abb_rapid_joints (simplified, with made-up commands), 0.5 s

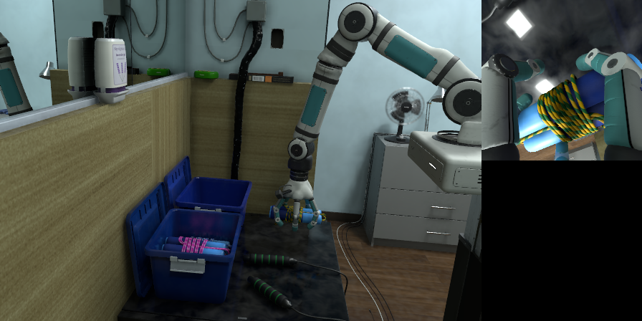R joints 23 52 113 1 15 68, 471 -170 86, 0 0 -100, -2 -100 0, 84, tips 0 -49 146, 46 -21 146, 30 41 146, -29 41 147, -47 -21 146. Torso joints 880. Camera 513 1154 656, 11 -96 -27, -99 -12 4
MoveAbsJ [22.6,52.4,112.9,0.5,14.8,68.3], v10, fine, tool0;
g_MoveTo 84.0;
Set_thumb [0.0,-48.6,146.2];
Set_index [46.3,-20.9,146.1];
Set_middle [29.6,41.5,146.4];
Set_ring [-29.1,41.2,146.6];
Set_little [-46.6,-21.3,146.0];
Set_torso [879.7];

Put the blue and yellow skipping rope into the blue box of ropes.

MoveAbsJ [18.4,45.6,113.2,0.3,21.3,72.7], v150, fine, tool0;
g_MoveTo 69.2;
Set_thumb [0.0,-48.9,146.3];
Set_index [50.4,-7.7,146.2];
Set_middle [21.6,27.5,144.4];
Set_ring [-22.1,27.2,144.5];
Set_little [-49.4,-7.1,146.1];
